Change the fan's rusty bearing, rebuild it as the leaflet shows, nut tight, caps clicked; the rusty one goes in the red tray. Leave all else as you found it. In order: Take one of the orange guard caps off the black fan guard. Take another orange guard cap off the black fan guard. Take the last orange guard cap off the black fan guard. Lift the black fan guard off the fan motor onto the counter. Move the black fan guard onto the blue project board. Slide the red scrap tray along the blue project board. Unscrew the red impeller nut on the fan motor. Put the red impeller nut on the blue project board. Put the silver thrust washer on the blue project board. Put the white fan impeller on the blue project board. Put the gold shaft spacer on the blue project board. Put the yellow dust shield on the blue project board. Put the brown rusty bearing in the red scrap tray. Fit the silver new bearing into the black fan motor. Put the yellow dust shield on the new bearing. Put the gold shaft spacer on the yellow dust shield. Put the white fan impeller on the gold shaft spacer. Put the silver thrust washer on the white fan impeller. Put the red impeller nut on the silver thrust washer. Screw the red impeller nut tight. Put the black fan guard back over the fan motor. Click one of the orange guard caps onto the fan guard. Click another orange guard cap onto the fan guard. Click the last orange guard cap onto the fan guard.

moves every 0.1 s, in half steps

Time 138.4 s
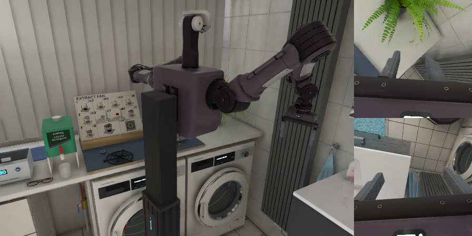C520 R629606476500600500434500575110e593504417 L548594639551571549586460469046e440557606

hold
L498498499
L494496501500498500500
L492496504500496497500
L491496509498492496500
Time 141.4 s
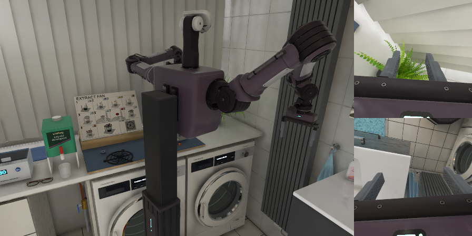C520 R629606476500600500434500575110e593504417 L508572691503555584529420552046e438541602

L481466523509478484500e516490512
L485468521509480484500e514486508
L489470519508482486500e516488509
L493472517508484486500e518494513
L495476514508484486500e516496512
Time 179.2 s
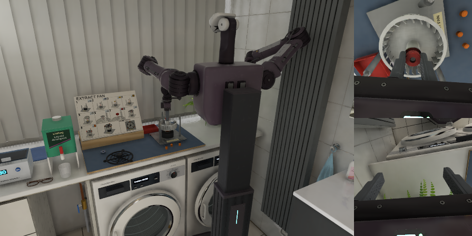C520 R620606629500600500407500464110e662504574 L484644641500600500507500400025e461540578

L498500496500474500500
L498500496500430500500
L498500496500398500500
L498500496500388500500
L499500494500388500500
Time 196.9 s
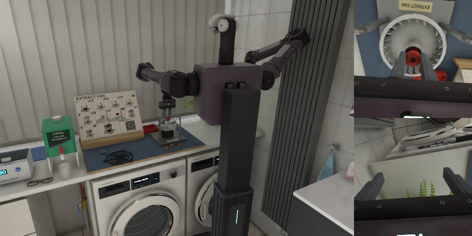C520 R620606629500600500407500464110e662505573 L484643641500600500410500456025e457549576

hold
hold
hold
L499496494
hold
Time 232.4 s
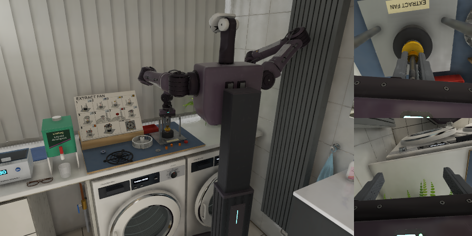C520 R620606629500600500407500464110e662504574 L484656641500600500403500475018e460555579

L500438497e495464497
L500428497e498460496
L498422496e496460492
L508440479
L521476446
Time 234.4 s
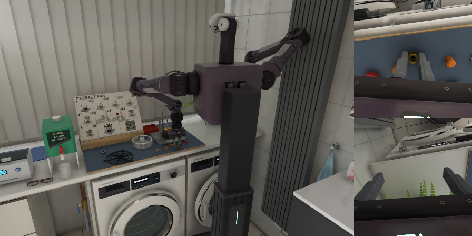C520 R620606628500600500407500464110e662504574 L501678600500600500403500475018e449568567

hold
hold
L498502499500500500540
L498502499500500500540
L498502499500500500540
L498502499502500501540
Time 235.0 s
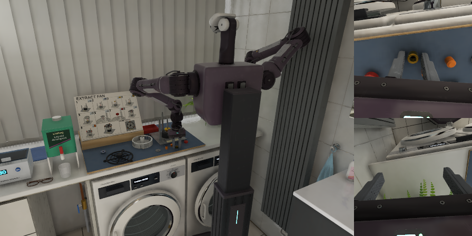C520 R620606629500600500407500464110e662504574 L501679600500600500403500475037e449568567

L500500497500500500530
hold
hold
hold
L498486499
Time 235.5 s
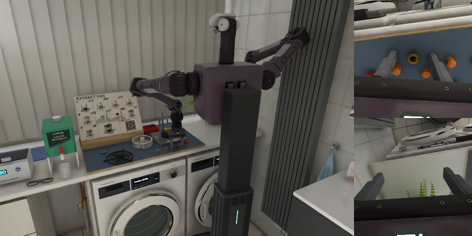C520 R620606628500600500407500464110e662504574 L501679600500600500403500475060e449568567

L498464499
L494446508
L487436528
L480430545e500456507
L474428557
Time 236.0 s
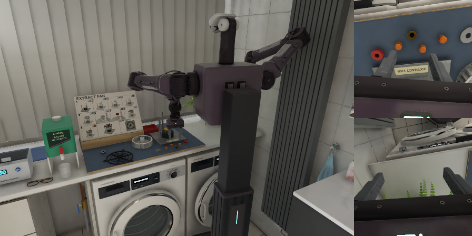C520 R620606628500600500407500464110e662504574 L497662608500600500403500475060e447560567

L472426566
L471428568
L471430568
L470432570
L469436571e527454524
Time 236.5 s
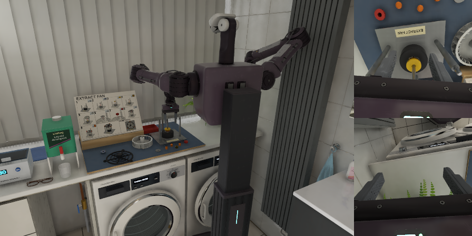C520 R620606629500600500407500464110e662504574 L489643628500600499403500475060e450550570

L469440571e536446528
L474448565
L480462545
L487476525
hold
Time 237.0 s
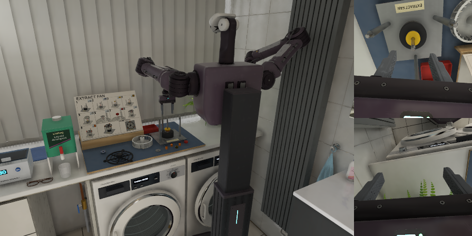C520 R620606629500600500407500464110e662504574 L484633641500600499403500475060e457542576

hold
hold
hold
L500524497
L498550499503498500500
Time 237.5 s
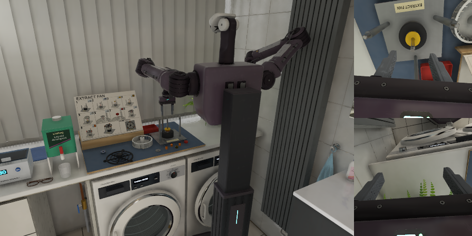C520 R620606628500600500407500464110e662504574 L484636641500600500403500475060e457543576

L498570499
L500582497
L500584497e517540517
Re495498507 L500578497
L500562497
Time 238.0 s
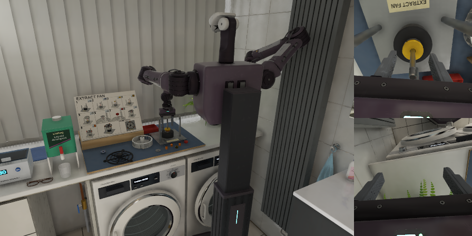C520 R620607629500600500407500464110e662504574 L484659641500600500403500474060e459554579

L501544496
L500518497
hold
hold
hold
L498498499500500500460
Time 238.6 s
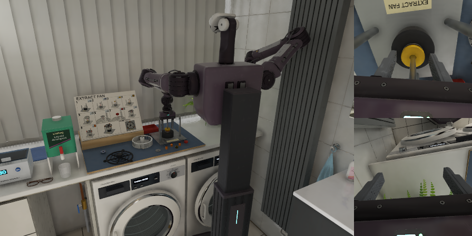C520 R620606628500600500407500464110e662504574 L484662641500600501403500475060e460558579

L498498499500500500460
L500500497500500500460
hold
hold
L498498496500500500460
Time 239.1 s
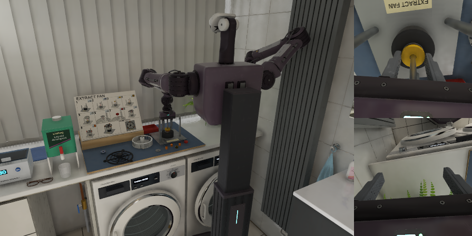C520 R620606629500600500407500464110e662504574 L484662642500600501403500474042e461558579

L498494496500500500490
L500476497500500500490
L500456497500500500490e499472502
L500438497
L499426494
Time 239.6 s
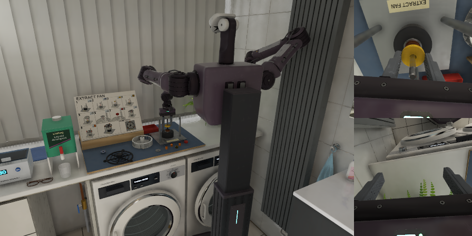C520 R620606629500600500407500464110e662504574 L484654642500600501403500475042e459552578

L499418494
L505416493
L533428484
L566442473e515462506
L586460465e525458510
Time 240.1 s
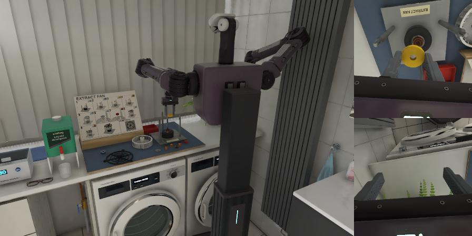C520 R619606629500600500407500464110e662504574 L491634639500600501403500474041e458542576

L595476462e528476515
L594504461e529502521
L589530465
L579556468
L566572473
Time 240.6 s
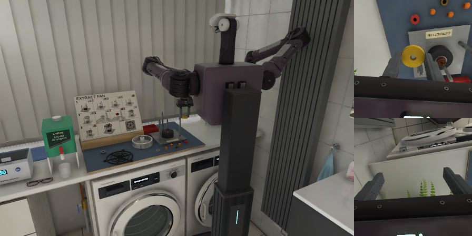C520 R620606629500600500407500464110e662504574 L517638629499600500403499474041e466543582

L555584478
L547590479
L540592482
L533594484e532574510
L526590487e526588501
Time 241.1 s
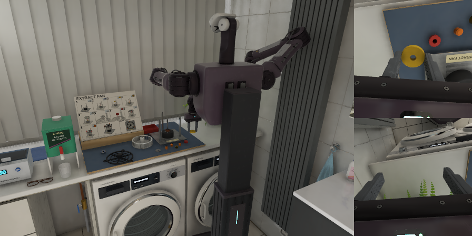C520 R620606629500600500407500464110e662504574 L530663625500600500403500474041e475560587

L521580488e526576499
L513562492e518556496
L503542495e512544494
L501522496
hold
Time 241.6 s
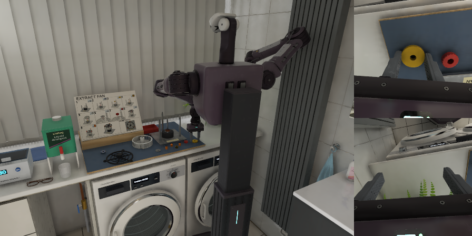C520 R620606629500600500407500464110e662504574 L533678623500600500403500475041e479574586

hold
hold
L500500497500500500513
hold
hold
hold
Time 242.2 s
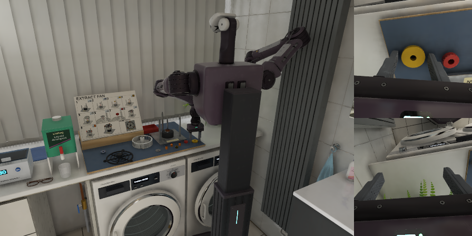C520 R620606629500600500407500464110e662504574 L533679623500600500403500474054e479574586

hold
hold
L497496498
L497484498
L497468498
L489452502506498502500
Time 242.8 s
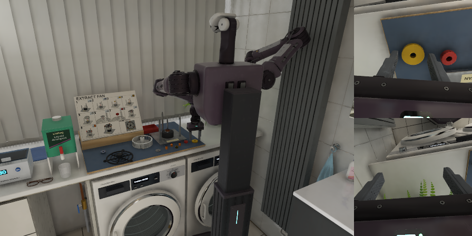C520 R620606629500600500407500464110e662504574 L533675623500600500403500475054e478573586

L477438508513494502500
L462420512517492504500
L452408515517492504500e455446488
L447406516515492506500e459444485
L442408520515492506500e460446481
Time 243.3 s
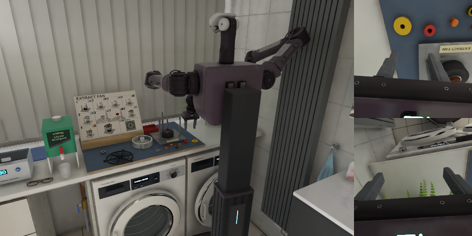C520 R620606628500600500407500464110e662504574 L523653628495599515405500468054e466560582

L436414521514492505500
L429420523514492505500
L420428526515492506500
L411442528515492506500
L403466529514494508500
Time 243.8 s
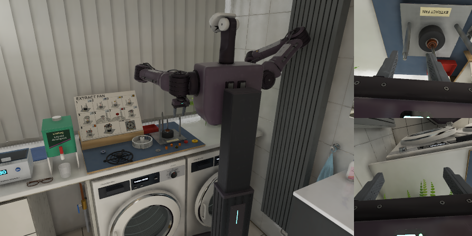C520 R620606629500600500407500464110e662504574 L502633635489595528408501461054e453550573

L402488531514492508500
L421498525514492508500e475496473
L446502518513492506500
L474500509509496504500
L493500500
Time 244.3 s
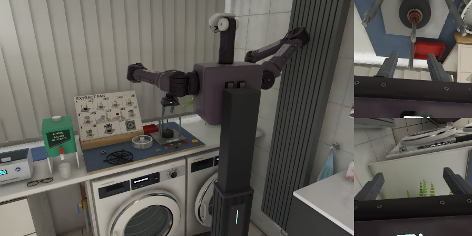C520 R619606629500600500407500464110e662504574 L484632642481591538411500455054e446549566

hold
hold
L501520496500500500493
L502542497
L501558498
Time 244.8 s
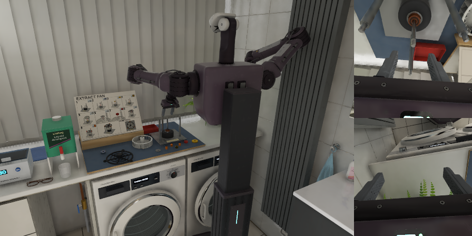C520 R620606628500600500407500464110e662504574 L484636642481590538410500455054e446551566

L500570497
L500576497e507532510
L498574496e512528511
L500570497
L500566497
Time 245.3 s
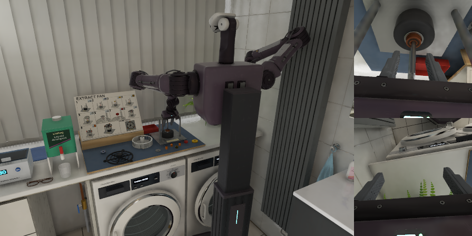C520 R620606629500600500407500464110e662504574 L484655642481591538411500455047e449560569

L500552497
L500534497
L500516497
hold
hold
hold
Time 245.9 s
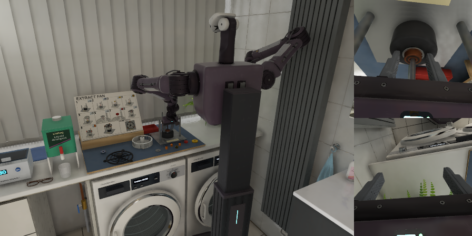C520 R620606628500600500407500464110e662504574 L484665642481590538410500455047e450565569

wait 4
L500498497500500500460
L500498497500500500460
L500498497500500500460
hold
L498498499500500500460
L498506499500500500469
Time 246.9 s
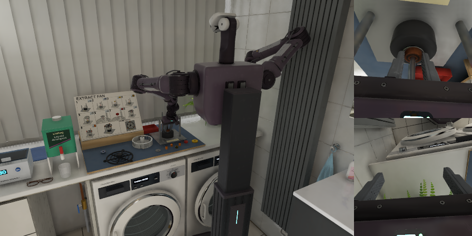C520 R620606628500600500407500464110e662504574 L484664642481590538411500455031e450565569

hold
hold
L498490499
L498468499
L498440499e496468499
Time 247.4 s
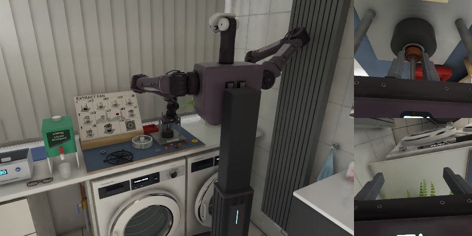C520 R620606629500600500407500464110e662504574 L484663642481590538410500455031e449563569

L501418498
L501406498
L500402497
L485412511e495458497
L457434533
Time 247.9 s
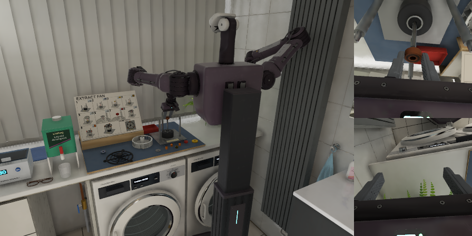C520 R620606628500600500407500464110e662504574 L483639642481591538410500456031e446552566

L434452551
L426470555
L424486559
L427504558
L433524553e520514524
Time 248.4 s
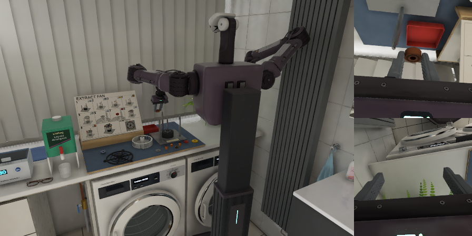C520 R619606629500600500407500464110e662504574 L466632657481591538411500455031e447551567

L440546546e525520530
L447562541
L454574534
L461582527
L469584522
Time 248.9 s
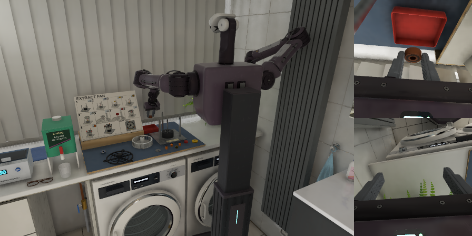C520 R620606629500600500407500464110e662504573 L450650670481591538410500455031e454560574

L476572517
L486554510
L493530503
L500512497
hold
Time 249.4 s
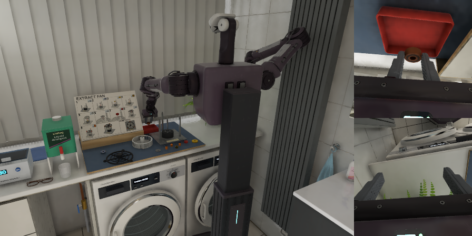C520 R620606629500600500407500464110e662504573 L446663674481590538410500455031e461569578

hold
hold
hold
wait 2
L502498494
hold
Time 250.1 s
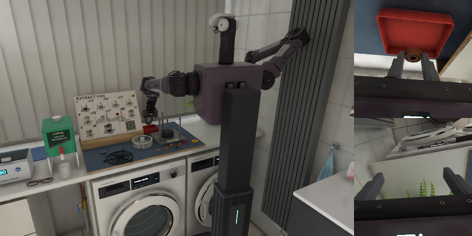C520 R620606629500600500407500464110e662504573 L446663674481590538410500455031e461569578

hold
hold
L501514496
L501532496
L501546496
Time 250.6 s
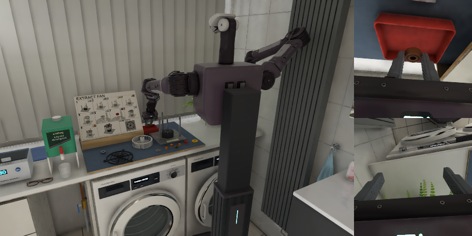C520 R620606628500600500407500464110e662504573 L446668674481590538410500456031e463571579

L500548497500500500500
L501540496
L501528496
L499512494
L501504491
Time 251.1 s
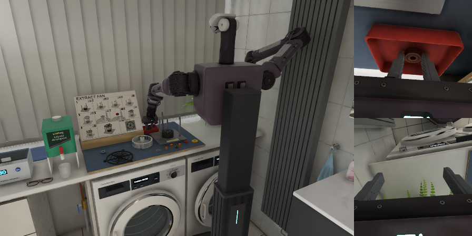C520 R620606628500600500407500464110e662504573 L446676674481590539410500455031e471579581

hold
hold
L501506491498500499516
hold
hold
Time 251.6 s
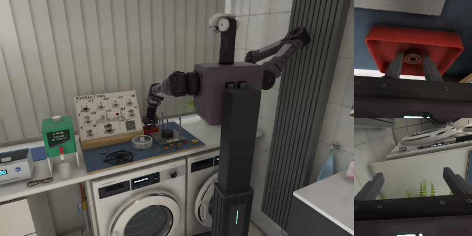C520 R620606628500600500407500464110e662504574 L446677674481591538410500456043e472579581

L500502493
hold
hold
L500482493
L500454493e471464496
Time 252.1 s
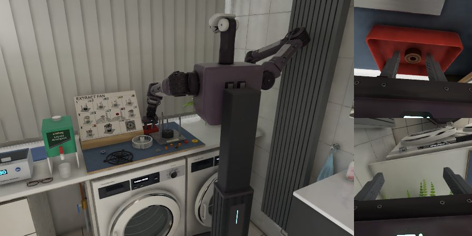C520 R620606629500600500407500464110e662504573 L446675674481591538411500455047e470578581

L500426490e453442491
L503406485
L507400473
L512402459
L515412442
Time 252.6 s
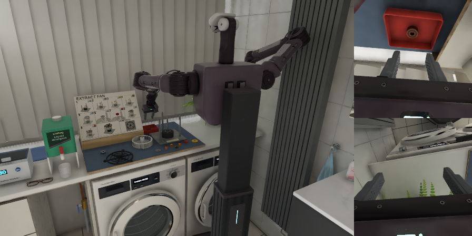C520 R620606629500600500407500464110e662504574 L448649667481590538410500455047e452561572

L515426424e442452444
L509448408
L501472398
L489490394
L475500394e457496415
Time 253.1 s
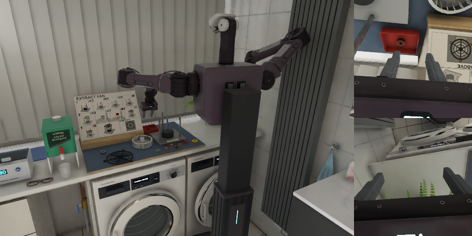C520 R620606628500600500407500464110e662504573 L448640641481590538410500455047e436553551

L464506398e465498411
L454510403e472502409
L446512407
L439516413
L434522416
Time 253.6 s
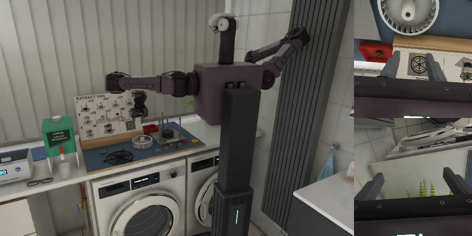C520 R619606628500600500407500464110e662504574 L433643616482591538410500455047e429554524

L430526423
L425530429
L422532434
L420534440
L417536444
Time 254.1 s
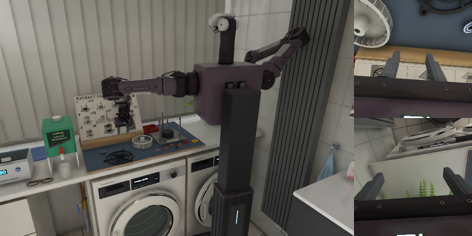C520 R619606628500600500407500464110e662504574 L411653598482591538410501456047e430556505

L418538446499500502500
L418542449
L420544450
L423544453
L433540460
